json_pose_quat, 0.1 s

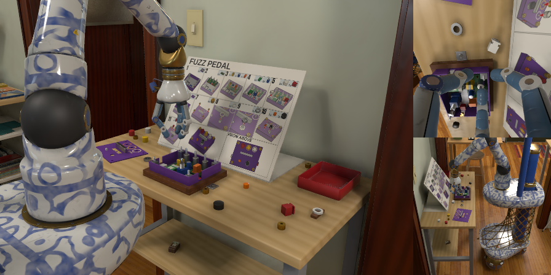R 457 95 91, -1 -2 -100, 80 -60 0, 30, tips 0 -23 147, 20 11 146, -20 12 147. Base. Camera -272 -591 432, 74 58 -34, 62 -78 0
{"arm": {"position": [0.457, 0.095, 0.091], "rotation": [0.004, 0.894, 0.447, -0.009], "gripper": 0.030, "thumb": [0.000, -0.023, 0.147], "index": [0.020, 0.011, 0.146], "middle": [-0.020, 0.012, 0.147]}, "base": [0.000, 0.000, 0.000]}

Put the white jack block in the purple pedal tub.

{"arm": {"position": [0.477, 0.119, 0.075], "rotation": [0.000, 0.779, 0.627, 0.000], "gripper": 0.029, "middle": [-0.020, 0.012, 0.146]}}
